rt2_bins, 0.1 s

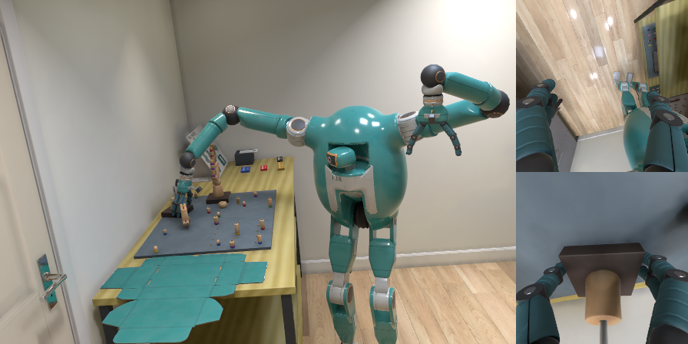R 282 -735 886, 1 -27 -96, 100 10 -2, 102, tips 0 -59 147, 12 59 147, -12 59 147. L 369 347 1177, 0 0 -100, 0 -100 0, 126, tips 0 75 145, 12 -74 147, -12 -74 147. Base. Camera 1920 511 1560, -86 -44 -26, -43 90 -11

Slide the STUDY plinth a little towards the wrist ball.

0 127 129 128 128 128 128 79 128 128 128 128 128 128 128 128 128 128 128 128 128 128 128 0 128 128 128 128 128 128 128 128 128 128 128 128
